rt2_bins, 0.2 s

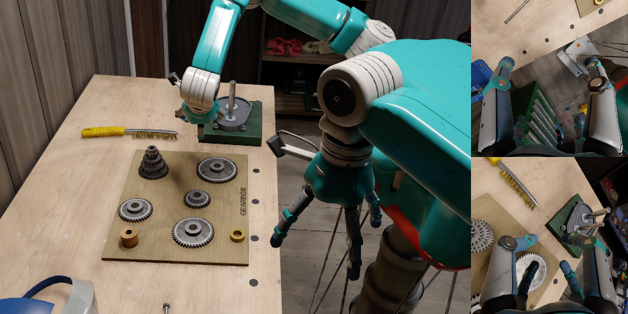R 430 -339 1017, -16 -63 -76, -97 24 1, 53, tips 0 -33 123, 33 0 123, 0 33 123, -34 0 123. L 389 229 1182, 0 0 -100, 0 -100 0, 126, tips 0 73 123, 73 0 123, 0 -73 123, -73 0 123. Camera 655 617 1628, -26 -76 -59, -96 28 5

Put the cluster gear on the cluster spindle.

0 160 143 122 173 101 71 149 128 128 128 128 128 128 128 128 128 128 128 128 128 128 128 128 128 128 0 128 128 128 128 128 128 128 128 128 128 128 128
